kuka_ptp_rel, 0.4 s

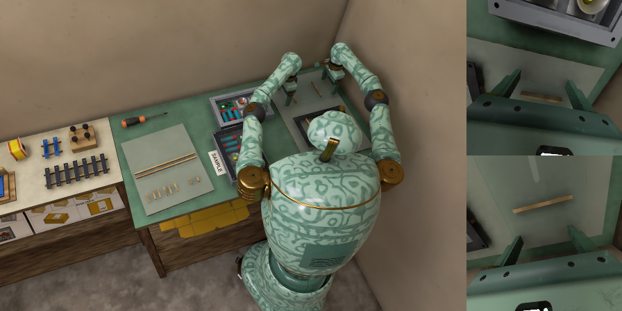R joints 120 14 -104 36 139 -110 132, 734 -215 837, 0 -1 -100, 97 24 0, 90. L joints 107 -4 -67 44 117 -130 16, 677 15 836, 0 1 -100, 97 25 0, 90. Torso joints 123. Base. Camera -443 419 2138, 53 -9 -85, -10 -99 5

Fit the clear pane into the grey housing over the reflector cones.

R: PTP_REL {A1 0.47, A2 0.02, A3 0.12, A4 0.26, A5 0.36, A6 -0.59, A7 0.55}
L: PTP_REL {A1 0.50, A2 -0.41, A3 0.10, A4 -0.67, A5 0.31, A6 -0.33, A7 0.03}
